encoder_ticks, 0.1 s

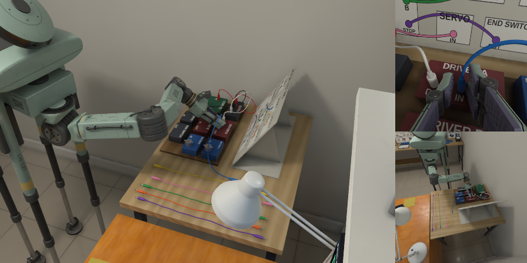R joints -13 103 -99 108 -132 89 103, 600 510 72, 73 29 -61, 38 -92 2, 20. Torso joints 581. Base. Camera 1243 -664 1059, -43 66 -61, 84 54 0
1898,3215,923,3277,546,3055,3216,20,581,0,0,2048

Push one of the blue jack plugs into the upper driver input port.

1899,3214,921,3278,545,3054,3217,20,581,0,0,2048
